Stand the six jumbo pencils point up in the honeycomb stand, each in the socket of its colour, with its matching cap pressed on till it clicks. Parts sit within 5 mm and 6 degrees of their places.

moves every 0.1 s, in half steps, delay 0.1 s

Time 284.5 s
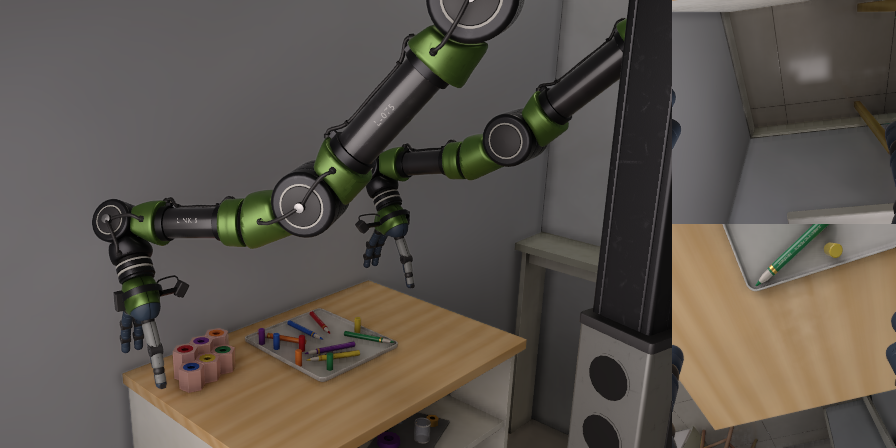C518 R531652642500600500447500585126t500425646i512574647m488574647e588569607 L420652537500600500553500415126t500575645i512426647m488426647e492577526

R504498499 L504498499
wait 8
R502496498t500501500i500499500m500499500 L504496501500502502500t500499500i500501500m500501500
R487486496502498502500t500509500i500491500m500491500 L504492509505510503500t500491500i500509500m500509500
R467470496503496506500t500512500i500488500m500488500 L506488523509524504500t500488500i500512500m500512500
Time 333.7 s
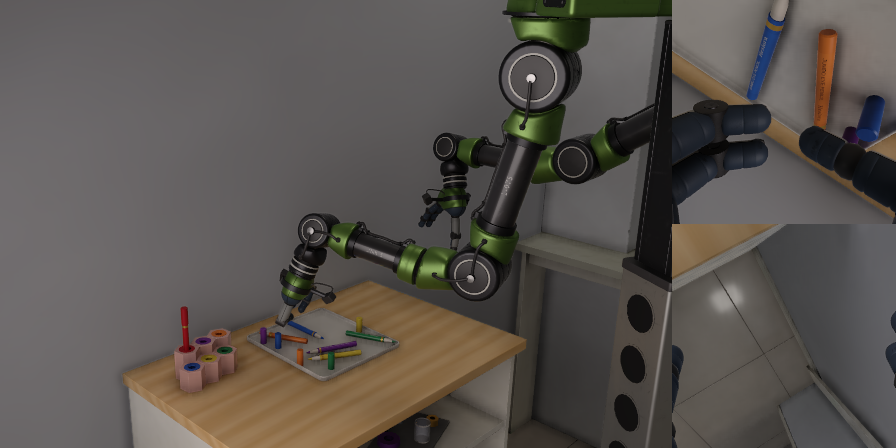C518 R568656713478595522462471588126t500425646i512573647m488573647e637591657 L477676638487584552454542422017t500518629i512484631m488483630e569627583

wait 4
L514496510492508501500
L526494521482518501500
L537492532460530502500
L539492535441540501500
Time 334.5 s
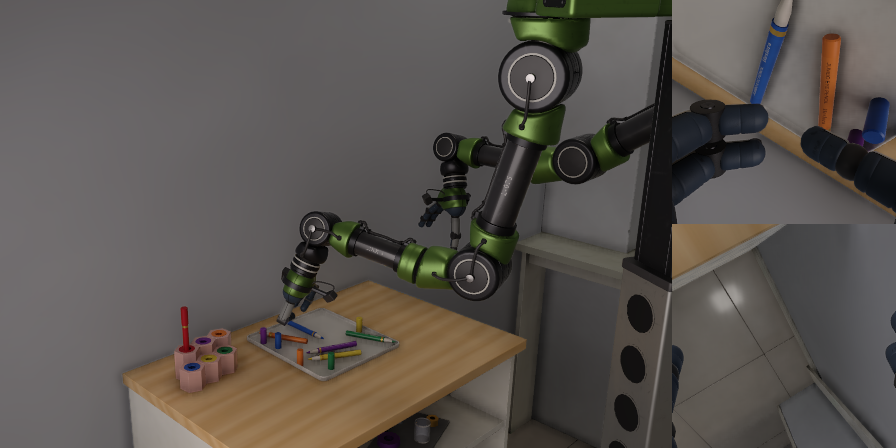C518 R568656713478595522462471588126t500425646i512573647m488573647e637591657 L479676640489586549450538422019t500518629i512483631m488482630e569627583

L537492536428542497500
L530494531428538495500
L520504519444524494500
L512516508467514496500
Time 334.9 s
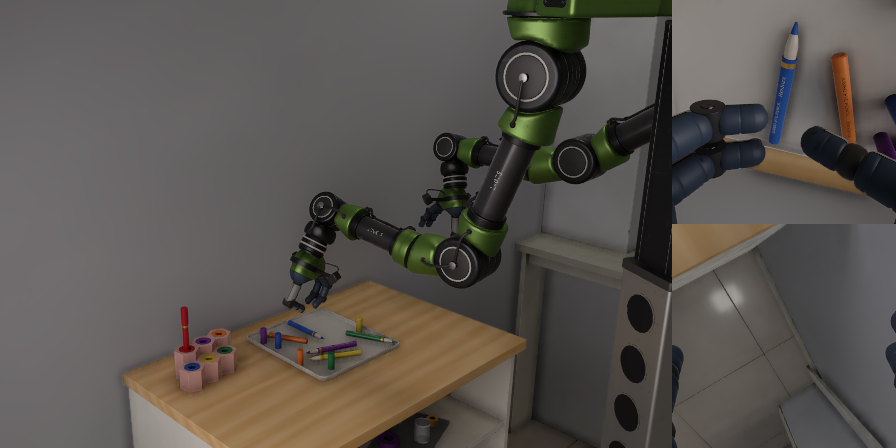C518 R568656713478595522462471588126t500425646i512573647m488573647e637591657 L485676645498599515432509427019t500518629i512483631m488482630e564624593

L506516501
hold
hold
hold
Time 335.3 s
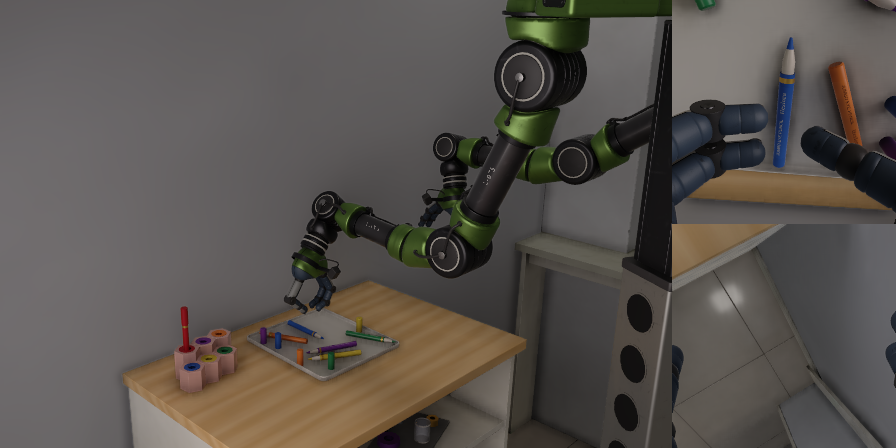C518 R568656713478595522462471588126t500425646i512573647m488573647e637591657 L486678646500600500428500430019t500518629i512483631m488482630e562622598

hold
hold
hold
hold
L500498498
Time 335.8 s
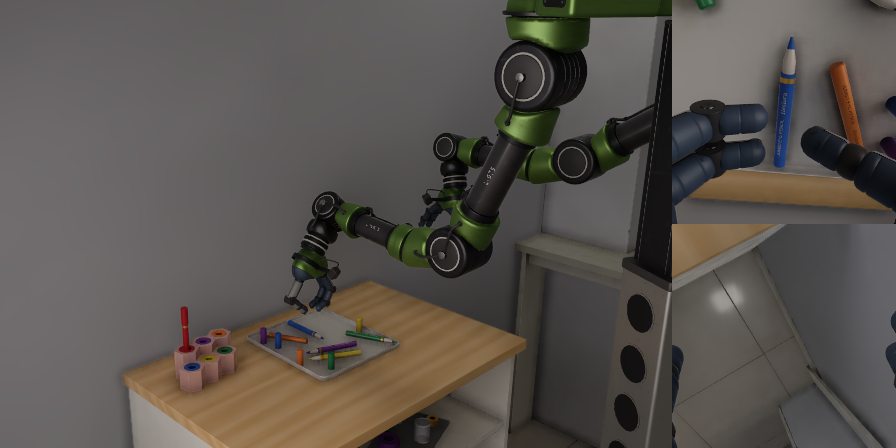C518 R568656713478595522462471588126t500425646i512573647m488573647e637591657 L486678646500600500428500430019t500518629i512483631m488482630e562622598

hold
hold
hold
L504512499
L504526499
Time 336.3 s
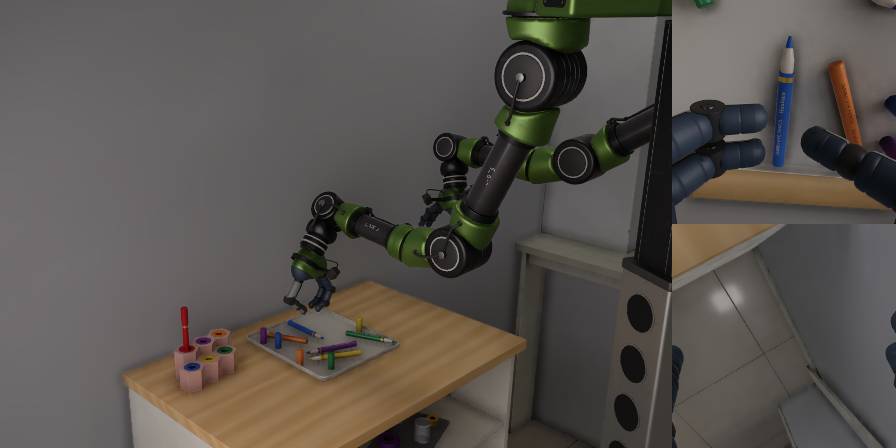C518 R568656713478595522462471588126t500425646i512573647m488573647e637591657 L486678646500600500428500430019t500518629i512483631m488482630e561622598

L504542499
L504550497
L502548498500498502500
L502542498
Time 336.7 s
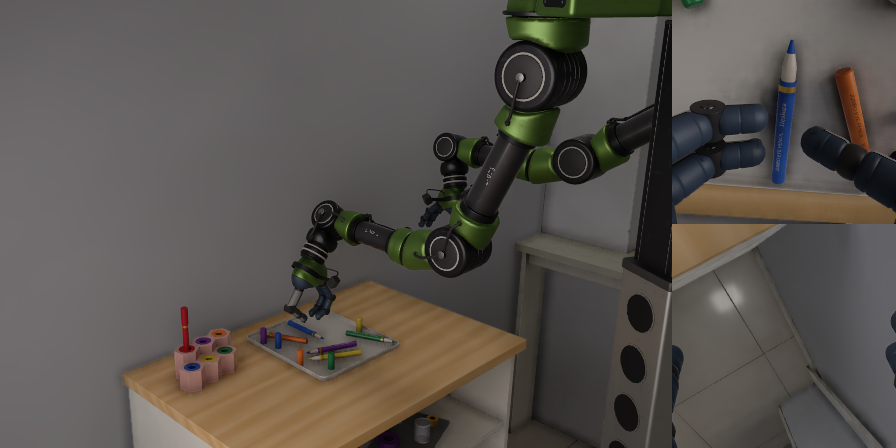C518 R568656713478595522462471588126t500425646i512573647m488573647e637591657 L486685646500600500428500430019t500518629i512483631m488482630e561622598

L502530500
L502522500
L504514499
L502508498
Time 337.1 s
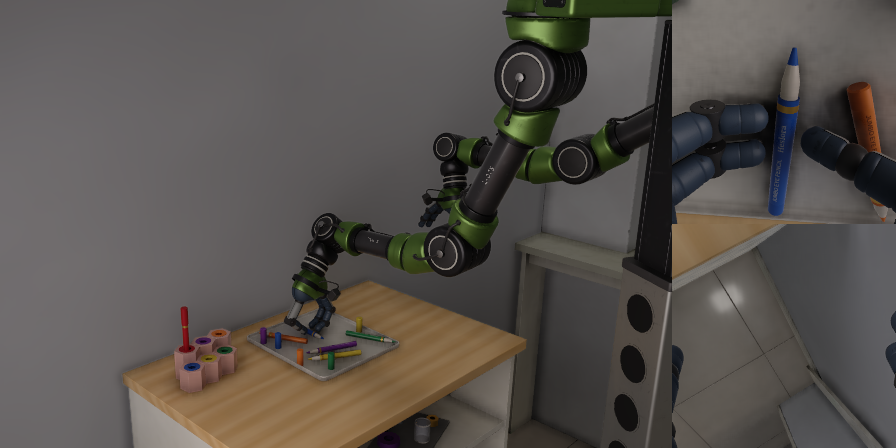C518 R568656713478595522462471588126t500425646i512573647m488573647e637591657 L486692646500600500429500430019t500518629i512483631m488482630e561622599

hold
L502500498
Lt500501501
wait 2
Lt500496501i500505500m500505500
L502502500
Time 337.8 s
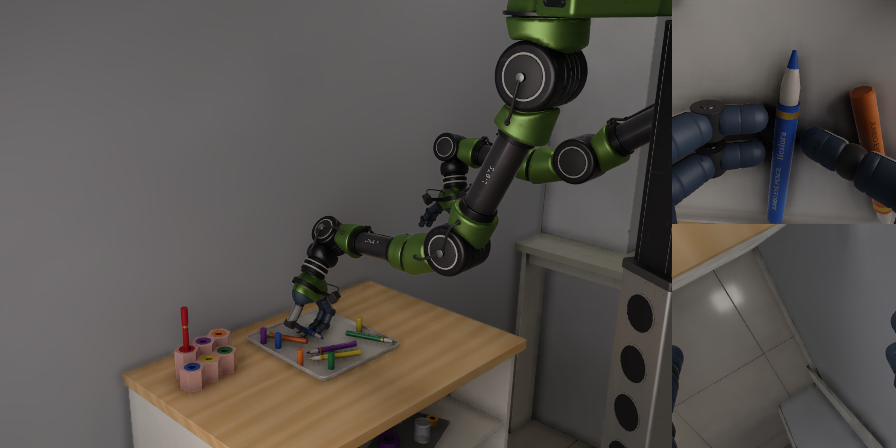C518 R568656713478595522462471588126t500425646i512573647m488573647e637591657 L486693646499600500429500430018t500518629i512483631m488482630e561622599

Lt500496501i500505500
L504502499t500496501i500505500m500505500
Lt500496501i500505500m500505500
Lt500501500i500501499m500501500
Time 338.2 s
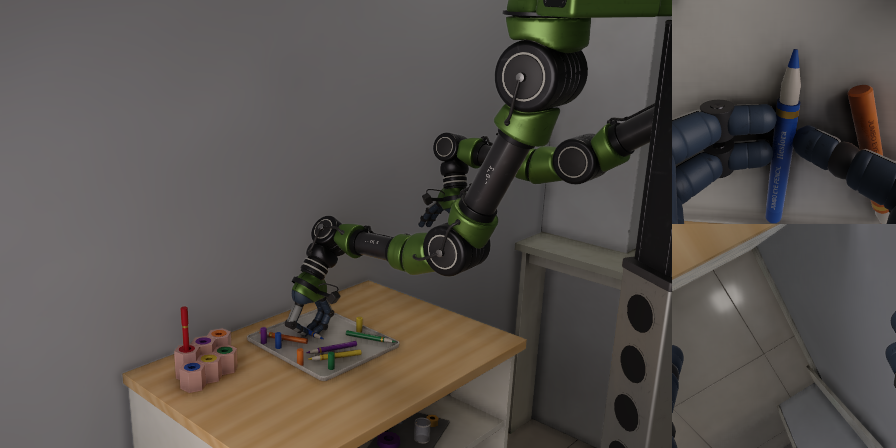C518 R568656713478595522462471588126t500425646i512573647m488573647e637591657 L486693646499600500429499430009t500513629i512488631m488487631e560622599

Lt500499499i500501499m500501499
Lt500497498i500502498m500502498
hold
L504498497
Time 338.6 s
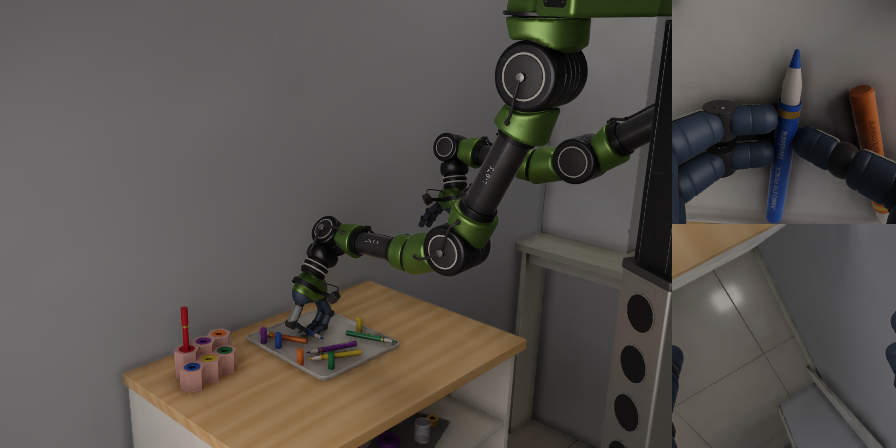C518 R568656713478595522462471588126t500425646i512573647m488573647e637591657 L486693646499600500429499430008t500513629i512488631m488488631e561622599

L504496499
L504494499
L502488500
L502484498
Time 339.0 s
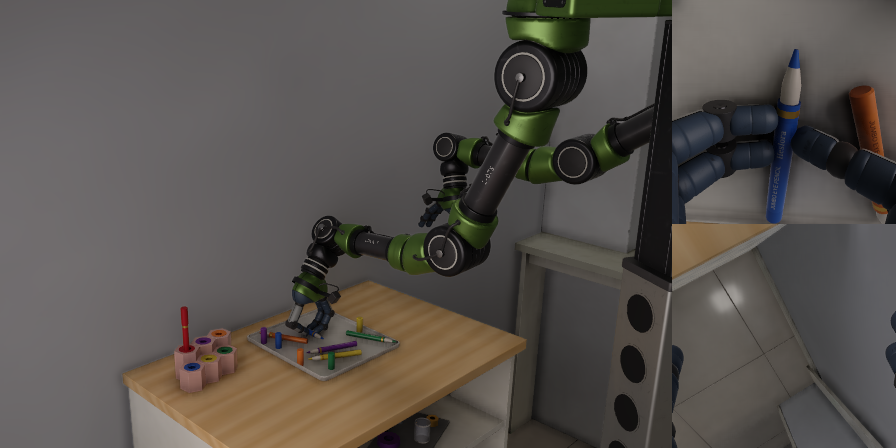C518 R568656713478595522462471588126t500425646i512573647m488573647e637591657 L486693646499600500429500430007t500513629i512488631m488488630e561622599

L502480498
L502480498502500500500
L497476494506496501500
L494472489514492499500
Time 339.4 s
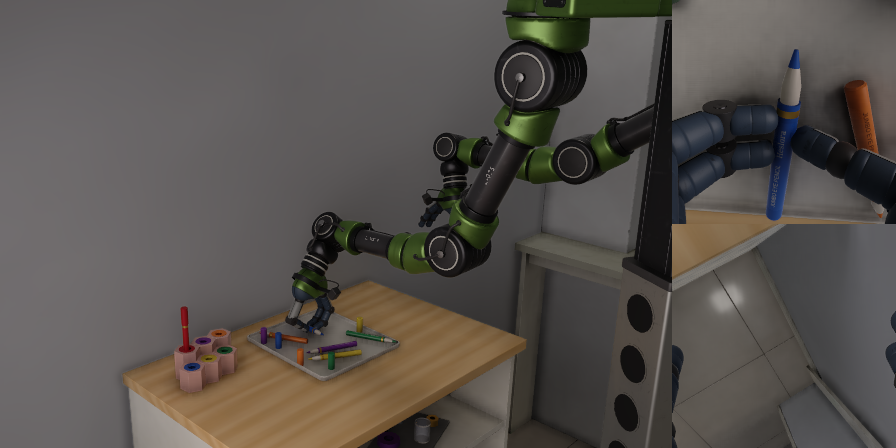C518 R568656713478595522462471588126t500425646i512573647m488573647e637591657 L486690646499600500429500430007t500513629i512488631m488488630e561622599

L487464484525484501500
L481456477535478502500
L472454469553466502500
L464454458568458503500
